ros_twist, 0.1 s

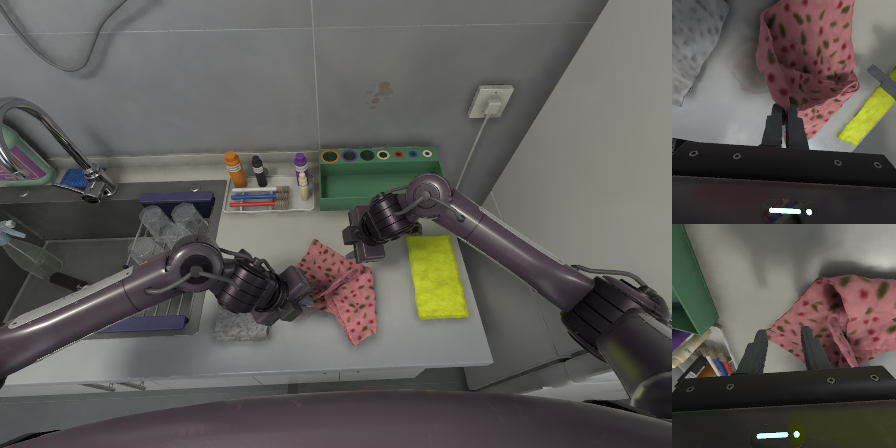R 500 -53 78, 27 30 -91, -94 -10 -32, 38. L 368 49 79, 19 -38 -91, 47 -78 42, 4. Base. Camera 127 -3 722, 56 -3 -83, -5 -100 0

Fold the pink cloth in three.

right_twist: {linear: {x: 0.021, y: 0.049, z: -0.017}, angular: {x: 0.01, y: 0.19, z: 0.08}}
right_gripper: {position: 0.038}
left_twist: {linear: {x: -0.003, y: 0.001, z: 0.000}, angular: {x: 0.00, y: 0.00, z: 0.00}}
left_gripper: {position: 0.006}
cmd_vel: {linear: {x: 0.000, y: 0.000}, angular: {z: 0.00}}
